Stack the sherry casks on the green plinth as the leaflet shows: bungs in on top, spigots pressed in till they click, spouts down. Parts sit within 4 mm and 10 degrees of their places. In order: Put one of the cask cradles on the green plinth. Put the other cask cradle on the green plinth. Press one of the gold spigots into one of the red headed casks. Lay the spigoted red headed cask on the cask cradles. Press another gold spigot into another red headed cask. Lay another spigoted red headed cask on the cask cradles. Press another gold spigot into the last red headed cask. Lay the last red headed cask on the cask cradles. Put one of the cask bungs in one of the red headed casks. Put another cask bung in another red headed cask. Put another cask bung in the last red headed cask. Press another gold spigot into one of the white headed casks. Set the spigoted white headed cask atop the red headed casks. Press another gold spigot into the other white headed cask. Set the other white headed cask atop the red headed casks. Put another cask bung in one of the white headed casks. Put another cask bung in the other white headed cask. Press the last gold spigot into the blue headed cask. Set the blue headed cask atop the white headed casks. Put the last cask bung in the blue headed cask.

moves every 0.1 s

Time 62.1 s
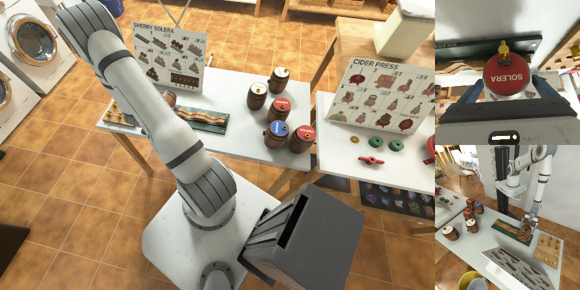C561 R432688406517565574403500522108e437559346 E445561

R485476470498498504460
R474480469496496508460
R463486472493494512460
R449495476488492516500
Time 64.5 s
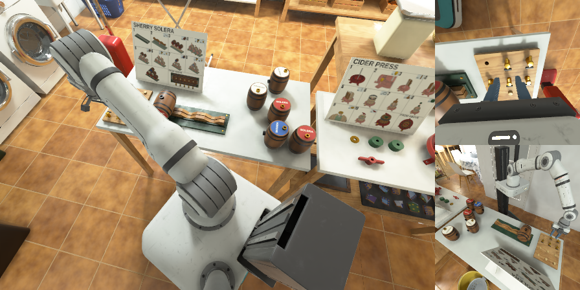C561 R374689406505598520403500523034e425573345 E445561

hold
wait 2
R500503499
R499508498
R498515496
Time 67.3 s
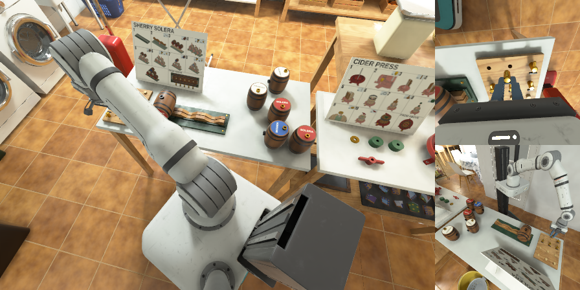C561 R376692403504598520402499522014e425572345 E445561

R537469493
R549471490500500499500
R555473488
R558476488
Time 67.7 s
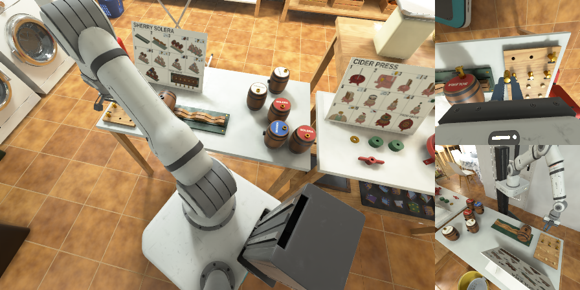C561 R396679399504598520402500522014e436555342 E445561

R560478488
R560479488
R560479489
R561481489
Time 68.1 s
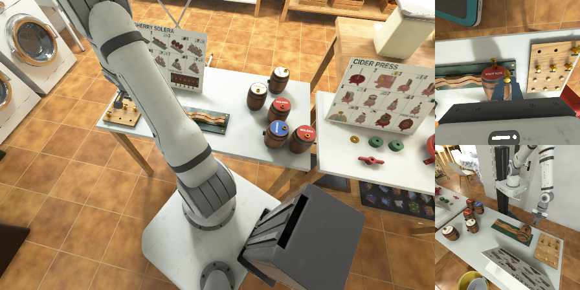C561 R421671395504598520402500522014e450540338 E445561

R561483490
R561485490
R561485490
R562487490
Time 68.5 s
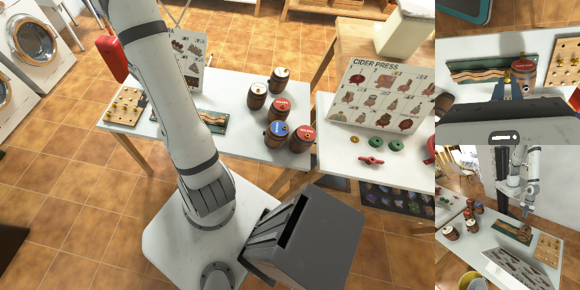C561 R446664391504598520402500522014e466530334 E445561

R562488490
R563490490
R562490490
R563491490
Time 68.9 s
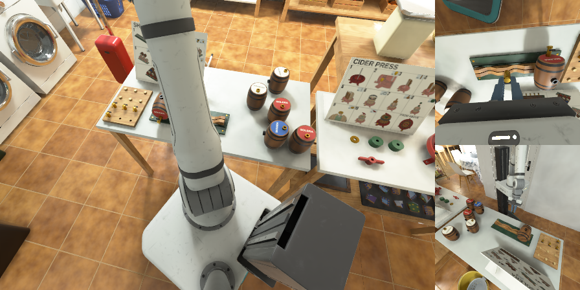C561 R468661387504598520402500522014e480523329 E445561

R563493490
R563494491
R563495491
R563496491
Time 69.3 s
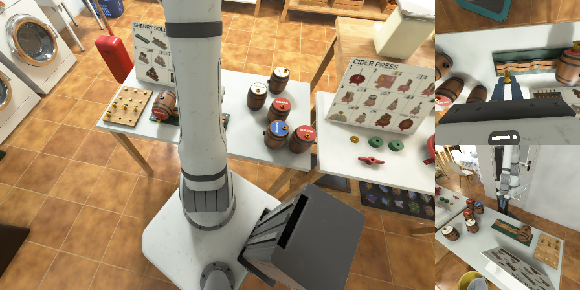C561 R494658383504598520402499522014e493520324 E445561

R563498490
R563498490
R563499490
R564500490
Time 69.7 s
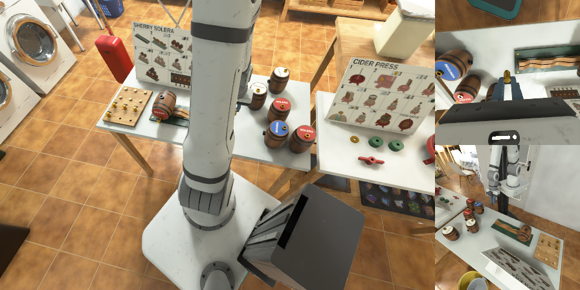C561 R519657378504598521403499522014e504519321 E445561

R564501489
R564502489
R563503489
R563504489
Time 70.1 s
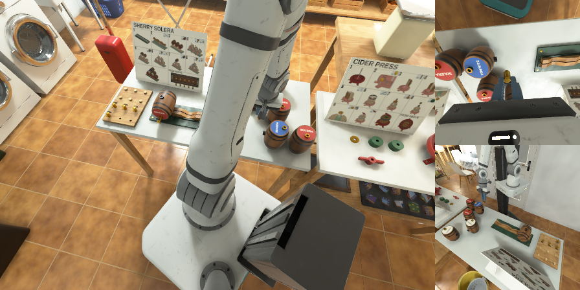C561 R548658373504598520402500522014e516521320 E445561

R564504488
R564504487
R563504487
R563505487
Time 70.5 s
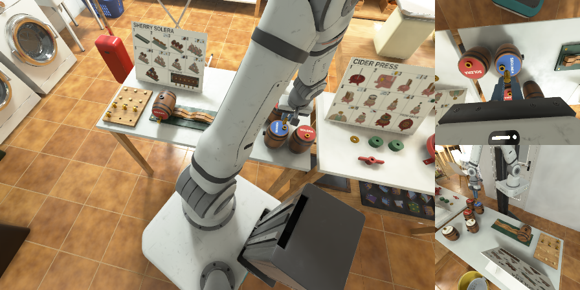C561 R570660368504598521402500522014e530525319 E445561

R561506486
R555505487
R545504488
R530502492
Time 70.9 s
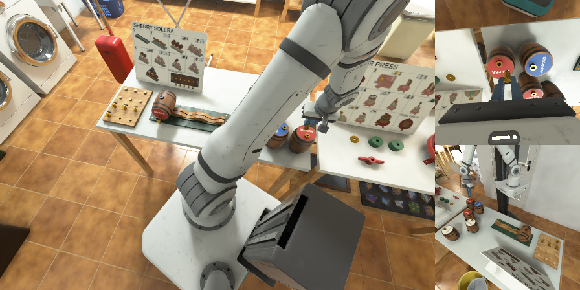C561 R592662363504598521402500522014e542531317 E445561

R518502495
R508501498
hold
R500499501500499500500
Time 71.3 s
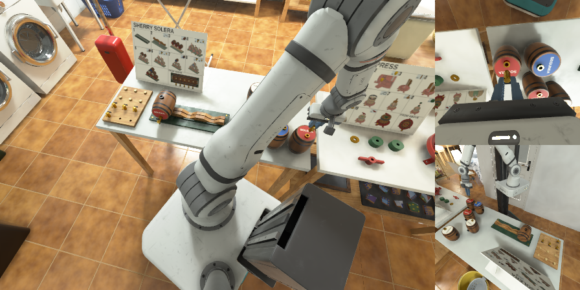C561 R597662361505598520403500522014e545532317 E445561

hold
hold
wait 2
R500502499
R500505498
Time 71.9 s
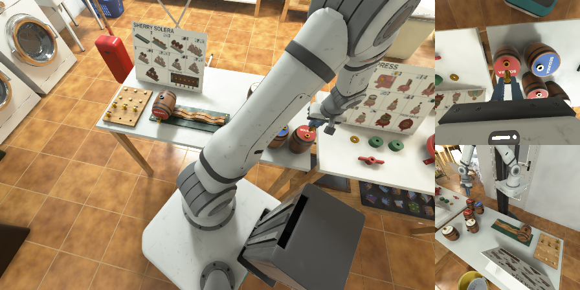C561 R597662361504598521402500521014e545532317 E445561

R499508497
R499510497
R499513497
R499514497499501501500
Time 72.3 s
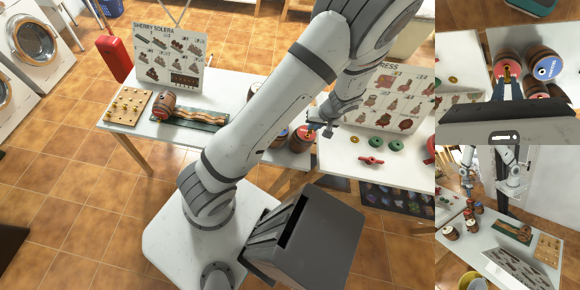C561 R597667360504598521402500521014e547534318 E445561

R500512498
R500508500500500500500
R500505500
hold
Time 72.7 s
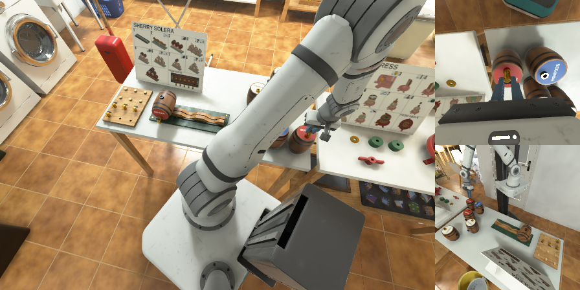C561 R597670360504598520402500522014e549536319 E445561

R500502500
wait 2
R499504500
R499506500
R499510501
R500513501
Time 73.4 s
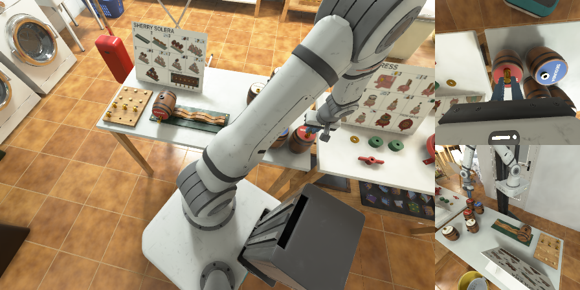C561 R597671360505598520402500522014e550536320 E445561

R499515501
R500515501
hold
hold
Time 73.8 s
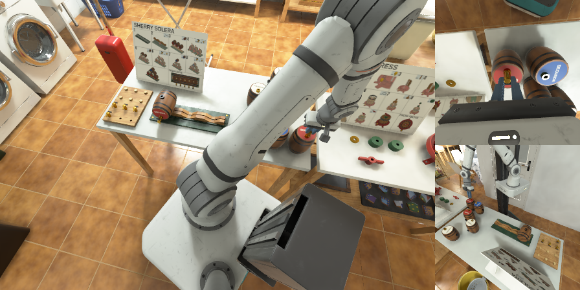C561 R598671360505598521402500522014e551537320 E445561

R499513501
R499511501
R499507501
R499503501
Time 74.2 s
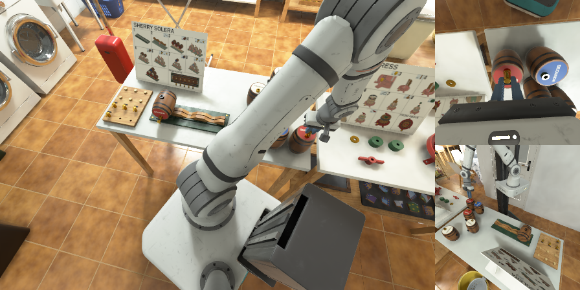C561 R597671360505598521402500522014e550536319 E445561

R499499501
R499496500
R500495500
R501495500
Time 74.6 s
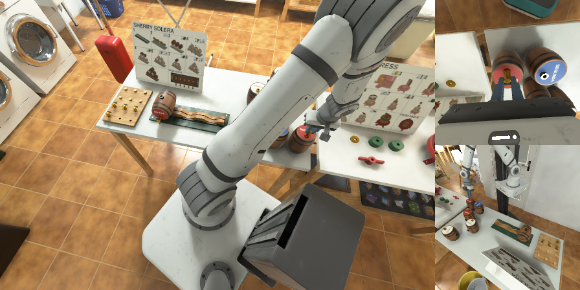C561 R597670359504598520402499522014e549536319 E445561

hold
hold
R499498500
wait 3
R500499500
R500500500
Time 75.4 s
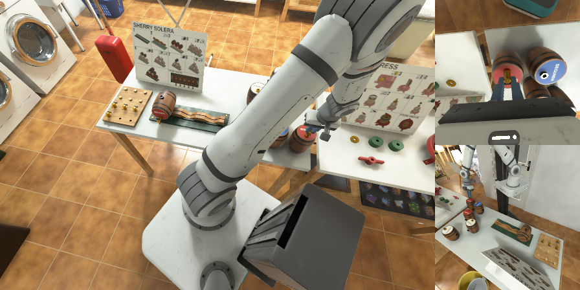C561 R597670359504598520402500522014e549536319 E445561

R500501500
R500502500
R500501500
R500501500
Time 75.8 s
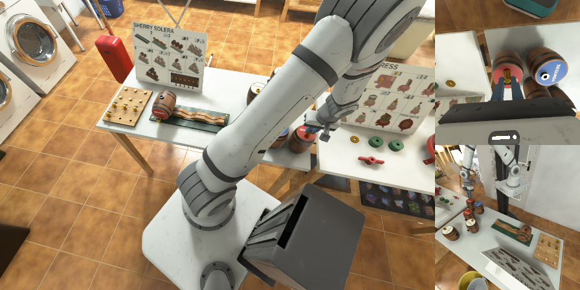C561 R597671360504598520402500522014e550536319 E445561

hold
R500500500500500500510
hold
hold
hold
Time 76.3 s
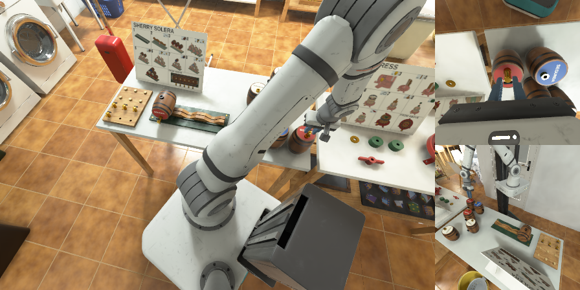C561 R597671359504598520402499522024e550536319 E445561

hold
hold
R500499501499500500540
R500499502498500501540
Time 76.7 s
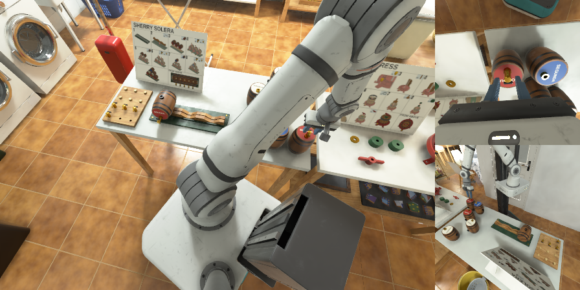C561 R597671360504598520402500522033e550536319 E445561

R499499505495500502540
R499500508490499504540
R501503512483499505540
R504505514477500506540
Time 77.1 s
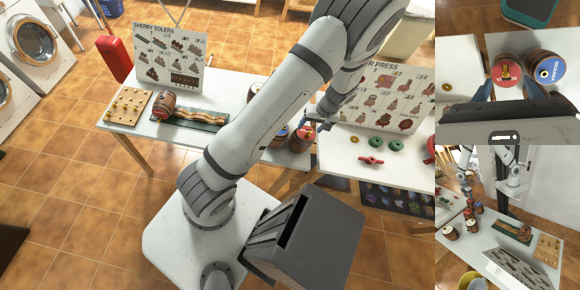C561 R597671363498600502402497521074e550539325 E445561

R507505515473501505539
R507504515471501505500
R507504515470500505500
R506504516470500505500
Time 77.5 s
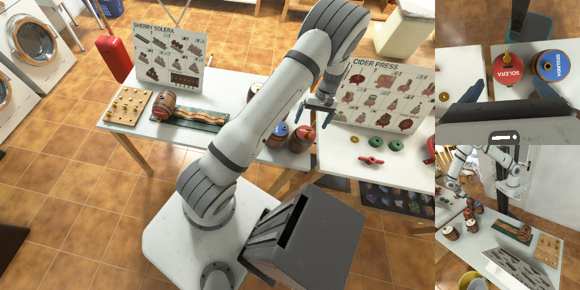C561 R599673369491594468403498522105e554555340 E445561

R505503517471500505500
R504502516474500506500
R503501514478500505500
R501501510482501504500
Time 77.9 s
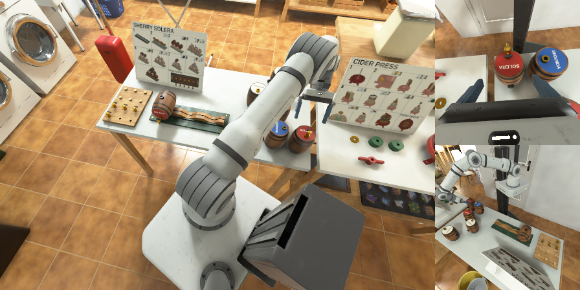C561 R601674376484573434403500523108e557579354 E445561

R499500506488501503500
R499500503494500502500
hold
hold
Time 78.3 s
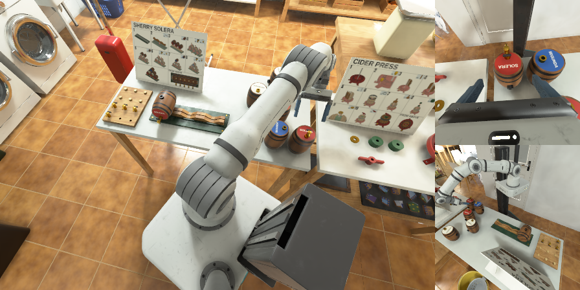C561 R601674377483567428403499523108e558589358 E445561

R500500500500500500500
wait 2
R499503499500500500496
R498506496
R497512492
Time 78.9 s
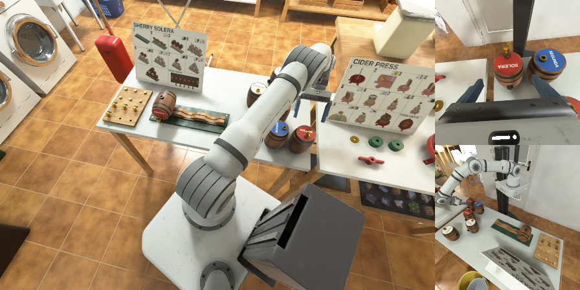C561 R601675377483567428403500523108e558590358 E445561

R496517488
R495521484500500501500
R494522482
R494522480
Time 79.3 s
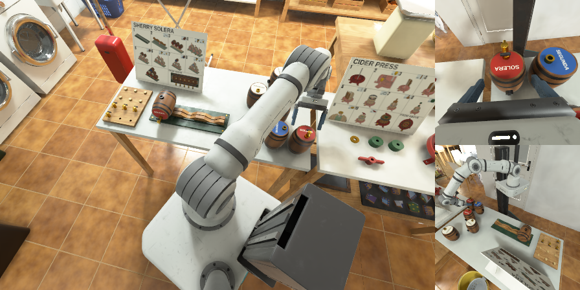C561 R599683371482567428403499523104e559589357 E445561

R495520480
R496516482
R496512486
R497508491
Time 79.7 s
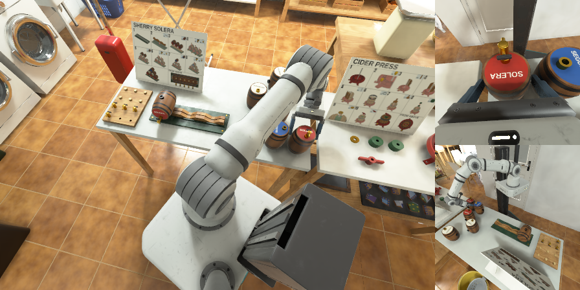C561 R597690363482567428403499523104e560588355 E445561

R498505495
hold
hold
R500500500
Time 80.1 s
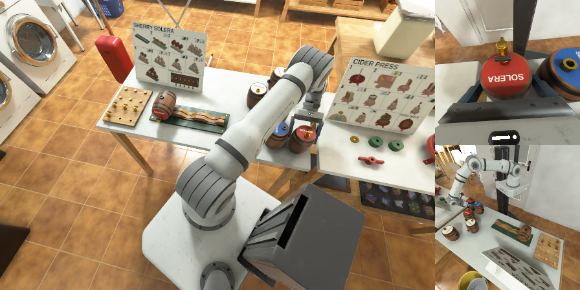C561 R597691362482567428403499523104e560588355 E445561

R500500500500500500460
R500500500500500500460
R500500500500500500460
R500500500500500500490
R500500500500500500490
R500500500500500500490
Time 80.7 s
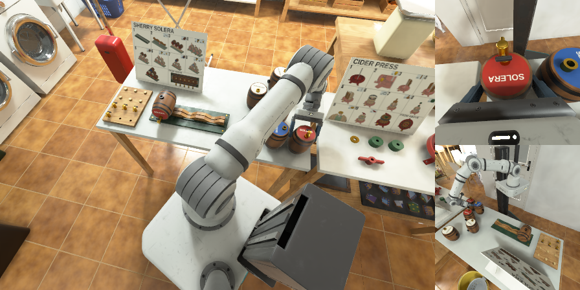C561 R597691362482567428403499523098e561588355 E445561

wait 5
R500497500
R500493499
R498482496499500500500
R495471490498500501500
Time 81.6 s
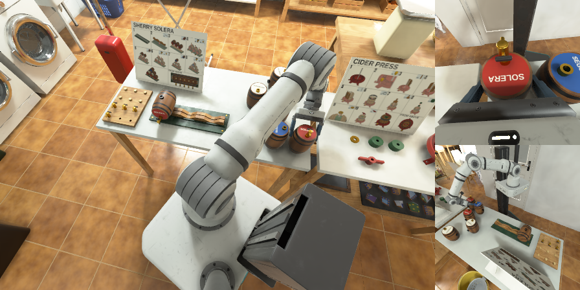C561 R596687361482566427403499523098e560585354 E445561

R490459481498501502500
R485452472497502503500
R480449466496503503500
R475450463496503504500
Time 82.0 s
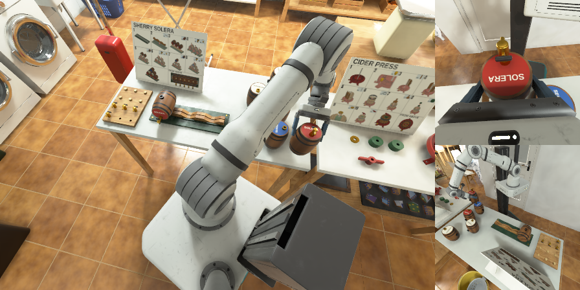C561 R590669349478563426403496526098e557568348 E445561

R469454467500503502500
R464459473505503500500
R460469486512505497500
R458479499519506495500
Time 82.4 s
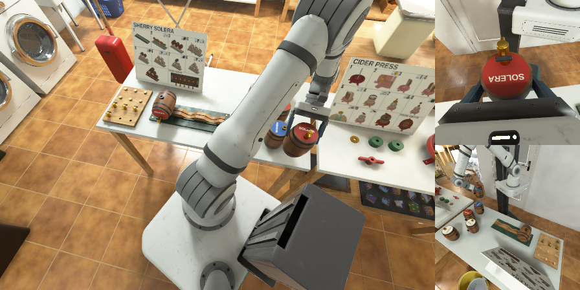C561 R575655341475571435405495530098e547545337 E445561

R460489515524507492500
R462495527527507490500
R467498537528508489500
R470498543528509488500
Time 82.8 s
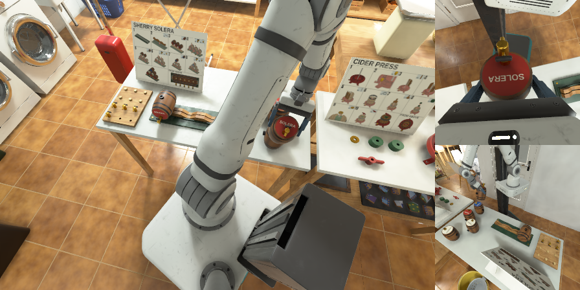C561 R562653349481591463407495537098e532529325 E445561

R473495548528509488500
R475493551528509489500
R476489553528509489500
R476486554528509489500
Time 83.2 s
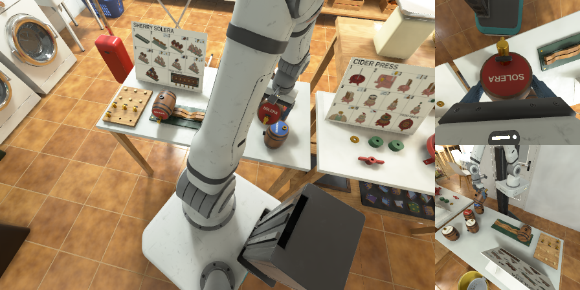C561 R551650372497600507412494548098e519521318 E445561

R474481554528510489500
R472478553529510489500
R467476550529510489500
R462476547529509490500
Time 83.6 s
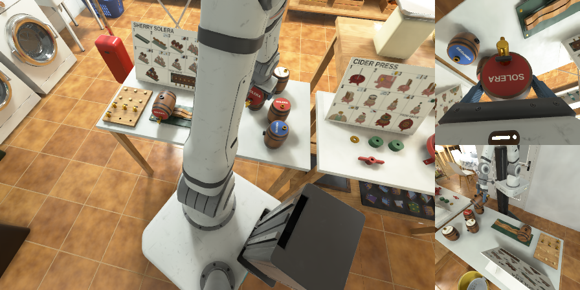C561 R541643390513591539418488555098e508517314 E445561

R454478542527508491500
R448482535524507491500
R442490526519504492500
R439500517515500493500
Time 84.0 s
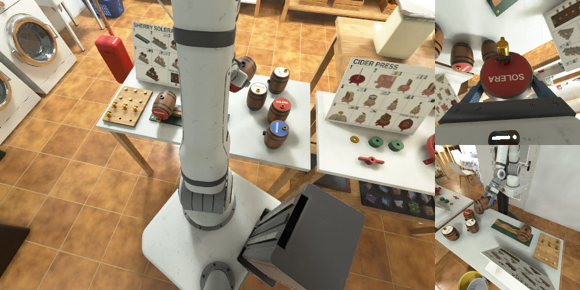C561 R518637404530570565421480558098e498517316 E445561

R439512509510497494500
R440522503505494494500
R441530496499491495500
R443535492496489496500
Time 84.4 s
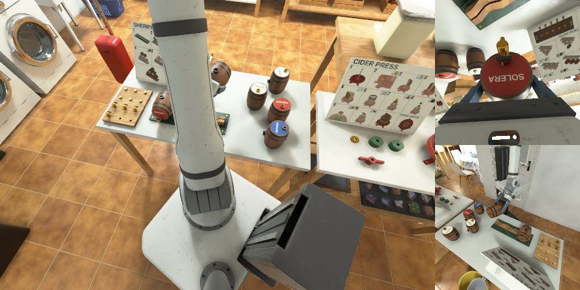C561 R497646405530564571416483551098e486522327 E445561

R446539488493488497500
R448542485491487497500
R451544483491487497500
R454544481491487497500
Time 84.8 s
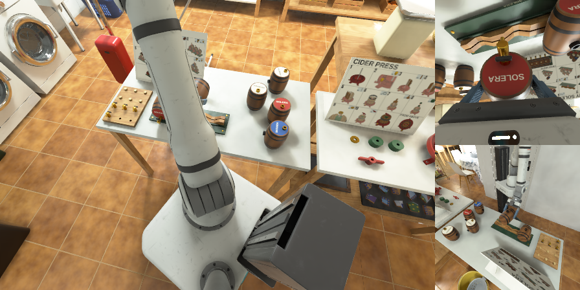C561 R475663400521570568407492537098e472531338 E445561

R460541481492488496500
R467534483493490497500
R478524487495494498500
R488514492497496499500
